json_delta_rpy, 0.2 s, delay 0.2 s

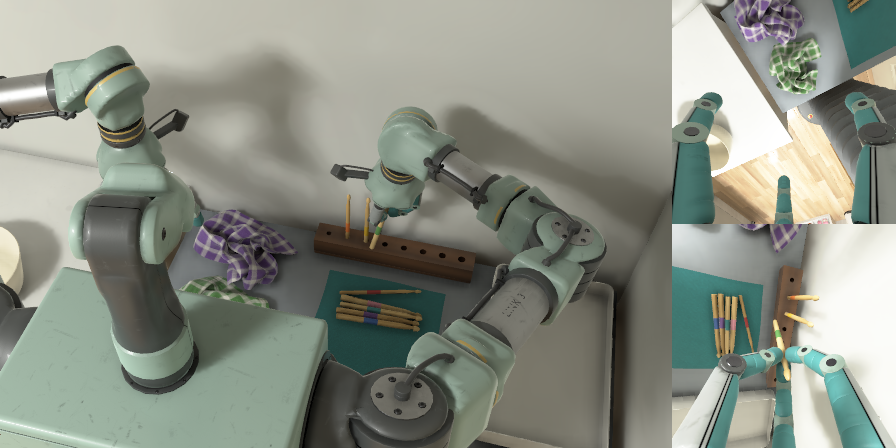R 597 -113 183, 25 13 -96, 91 -37 19, 5, tips 0 -10 146, 9 5 146, -9 5 146. L 397 218 317, 0 0 -100, 0 -100 0, 142, tips 0 82 147, 71 -41 147, -71 -41 147. Camera -302 -239 1205, 63 15 -76, 24 -97 0

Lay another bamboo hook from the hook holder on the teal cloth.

{"right": {"position": {"x": -11.3, "y": -3.5, "z": -0.8}, "rotation": {"roll": 3.4, "pitch": 3.3, "yaw": -4.4}, "grip": 0.00}}
